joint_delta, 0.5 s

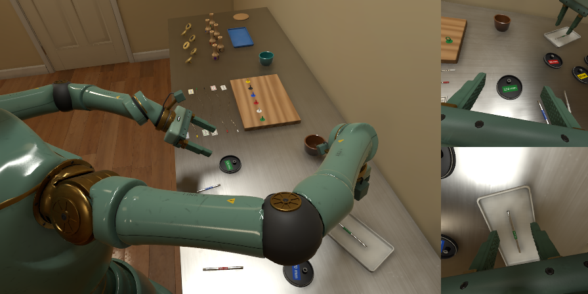R joints -27 102 18 80 -112 92 -94, 405 -632 58, -6 -13 -99, 89 -46 1, 50. L joints 80 -2 -84 94 57 -53 -133, 447 -248 107, 29 -79 -54, -94 -35 0, 88. Torso joints 293. Camera -55 -570 691, 60 34 -72, 44 -90 -6

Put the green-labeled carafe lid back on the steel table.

R569409544536604520470516 L500500500500500500500500
